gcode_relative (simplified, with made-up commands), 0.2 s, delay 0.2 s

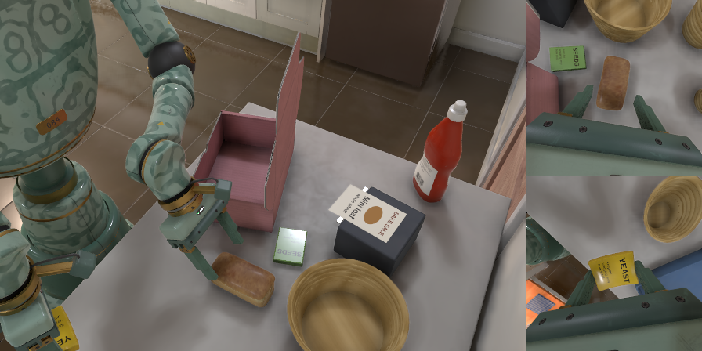R 429 -248 155, 1 0 -100, 94 -35 0, 70. L 507 26 78, 53 6 -85, 11 -99 0, 73. Base. Camera 824 -299 781, -39 55 -74, 81 58 0

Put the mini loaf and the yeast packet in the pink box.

T1 G91 G1 X0.0 Y0.0 Z0.0 A0.0 B0.0 C0.0 S69.3
T2 G91 G1 X10.7 Y1.5 Z-18.7 A0.2 B-0.2 C-0.2 S72.9
